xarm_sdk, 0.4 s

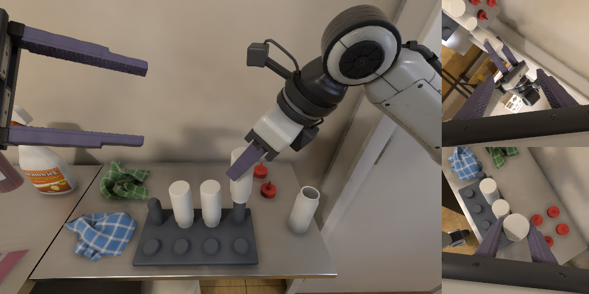R 456 -40 1107, 28 37 -88, 81 -58 1, 45. L 395 109 1268, 33 -88 -33, 71 0 71, 85. Base. Head 0 37. Camera 157 0 1379, 80 0 -60, 0 -100 0
right.set_servo_cartesian([455.9, -40.3, 1107.0, 179.4, -27.8, 54.6])
right.set_gripper_position(298)
left.set_servo_cartesian([394.7, 108.8, 1267.9, 115.1, 38.5, 36.9])
left.set_gripper_position(564)
base.move(0.0, 0.0, 0.0)
head.move(0.0, 37.2)

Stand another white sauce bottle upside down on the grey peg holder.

right.set_servo_cartesian([456.1, -40.4, 1096.3, 179.4, -27.8, 54.6])
right.set_gripper_position(268)
left.set_servo_cartesian([394.7, 108.8, 1268.0, 115.3, 38.5, 36.9])
base.move(-0.2, 0.0, 0.0)
